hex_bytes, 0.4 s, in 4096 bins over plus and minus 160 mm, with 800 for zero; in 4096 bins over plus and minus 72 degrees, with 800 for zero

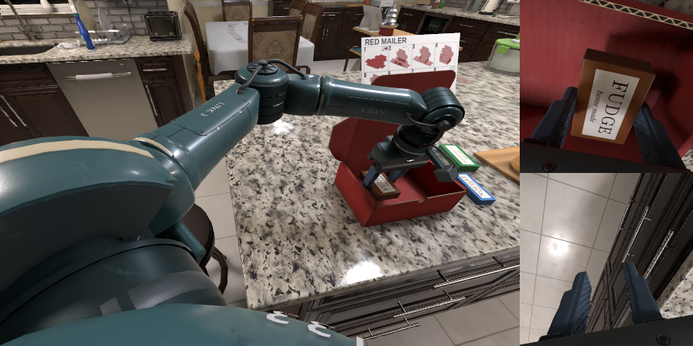R 445 289 21, 13 98 12, -68 0 73, 32. L 293 379 390, -3 98 19, -98 0 -20, 54. Base. Head 46 42. Camera 1349, 0 67 74, 100 0 0

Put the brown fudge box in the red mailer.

800800800800800800B4583280598B7FA80080097E800800800800800
